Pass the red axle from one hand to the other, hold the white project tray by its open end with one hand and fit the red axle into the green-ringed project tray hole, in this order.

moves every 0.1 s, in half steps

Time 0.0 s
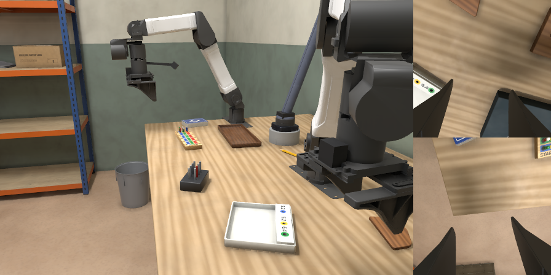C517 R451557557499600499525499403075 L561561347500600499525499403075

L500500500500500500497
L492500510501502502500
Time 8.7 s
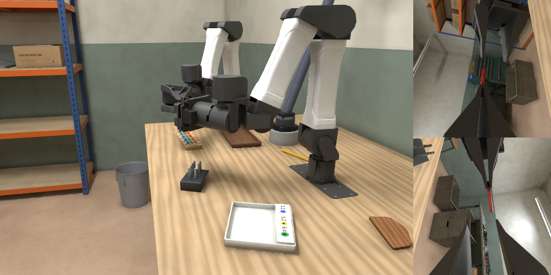C517 R483544474465498406507400500036 L489541462429497570494600498003

hold
hold
R500490493496500498500
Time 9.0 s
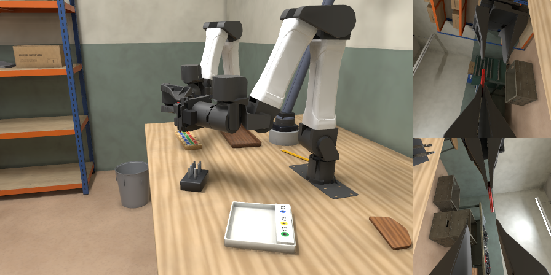C517 R483544474465498406507400500036 L489541462429497570494600498003

R503482486493498497496
R505478475492496496500
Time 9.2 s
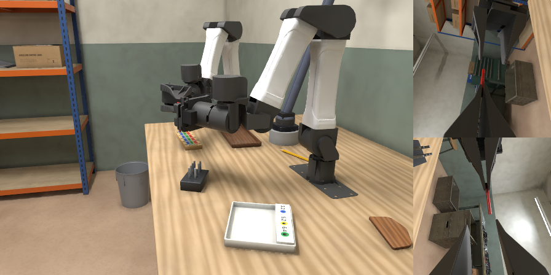C517 R484543473466497406506400501033 L489541462429497570494600498003

R508480466495496496495
R509486463496498498500
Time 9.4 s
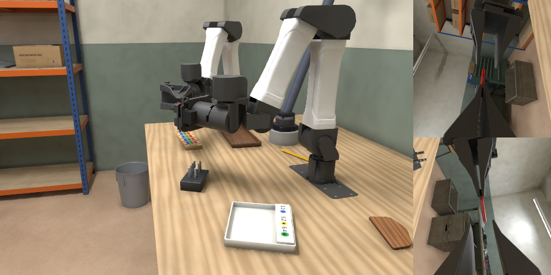C517 R484541470467495406505400503028 L489541462429497570494600498003

R509494467
R506500477
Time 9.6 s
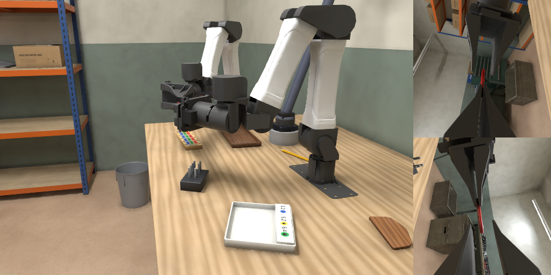C517 R485540467467494406505400504028 L489541462429497570494600498003

R502502484
hold
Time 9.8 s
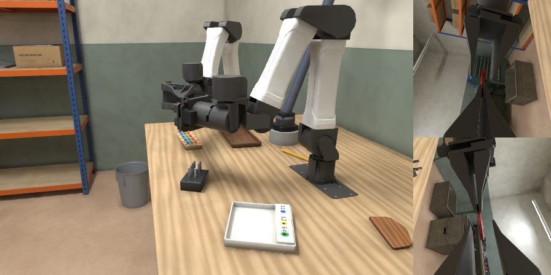C517 R486539466467494406505400505028 L489541462429497570494600498003

R499504496
hold
hold
